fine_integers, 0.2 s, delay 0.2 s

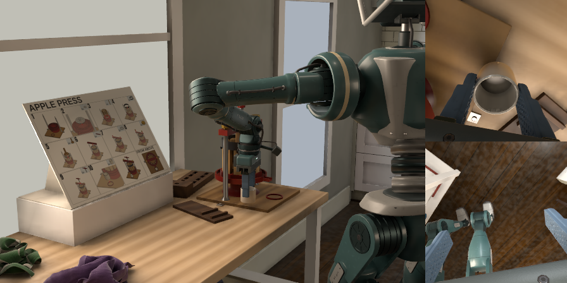R 370 -295 274, 0 1 -100, 0 -100 -1, 110. L 314 330 63, -1 1 -100, -77 63 1, 46. Base. Camera -1296 1006 601, 92 -32 -21, -33 -94 0
37015,-29470,27445,-31351,2,-78,11000,31397,33035,6343,13437,-28381,-153,4602,0,0,0

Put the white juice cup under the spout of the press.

37040,-29479,27539,-31345,3,-94,11000,31594,25941,6522,13287,-28384,-55,4407,3,-2,1
